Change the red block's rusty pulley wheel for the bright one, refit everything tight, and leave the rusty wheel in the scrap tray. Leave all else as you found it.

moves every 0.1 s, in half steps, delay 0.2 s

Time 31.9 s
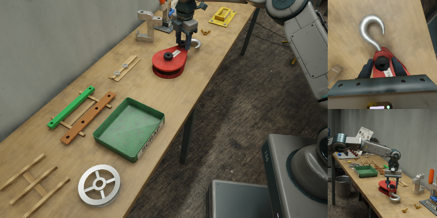C549 R521641463500600500550500413050e582565402

R500498500501618502500
R499500498501618502500
R500500500500618500500
R499498498500618500500
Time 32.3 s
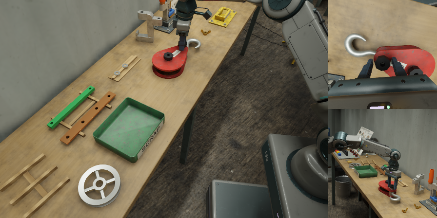C549 R520641463500600500469500405050e579562400

R500498500501618502500e486492490
R500498500503614501500
R500500500503586501500
R497500499500554500500
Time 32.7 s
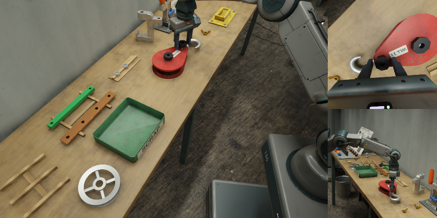C549 R520641463500600500409500459050e575560397

R500500500500530500500
R502500499500518500500
hold
R500500500
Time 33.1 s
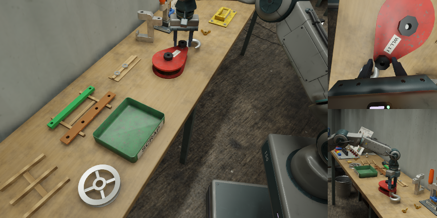C549 R520641463500600500400500503050e572560395

R500500500500500500500
R500500500500500500460
R500500500500500500460
R500500500500500500460
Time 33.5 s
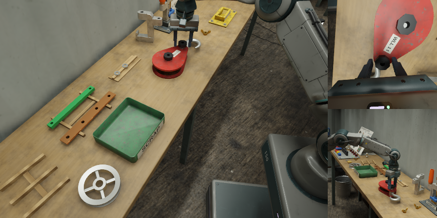C549 R520641463500600500400500507050e572559395

R500500500500500500490
R500500500500476500490
R500500500500430500490
R500500500499396498500
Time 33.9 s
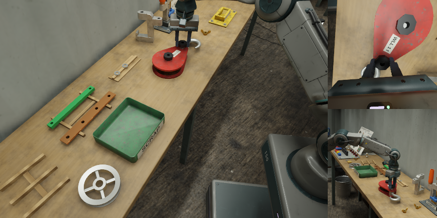C549 R520641463500600500400500506036e572559395

R500500500499384498500e522512519
R503500501499382498500
R503500501499382496500
R503500501499382496500
